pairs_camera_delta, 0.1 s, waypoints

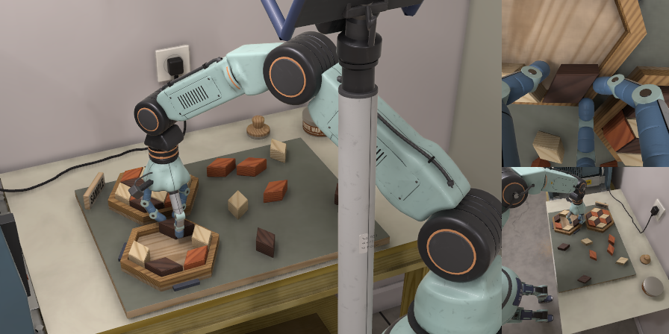R -166 106 1735, 4 85 53, -41 -47 78, 41, tips 0 -50 148, 15 10 145, -15 10 145. Base. Camera 1111, -1 -83 -55

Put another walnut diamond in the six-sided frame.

rotation rx=+0.2 ry=-0.2 rz=+0.2 grip=+6 thumb thumb_x=+0 thumb_y=-2 thumb_z=-1 index index_x=+3 index_y=+1 index_z=+1 middle middle_x=-4 middle_y=+1 middle_z=+1 | base forward=+0 left=+0 turn_left=+0.0
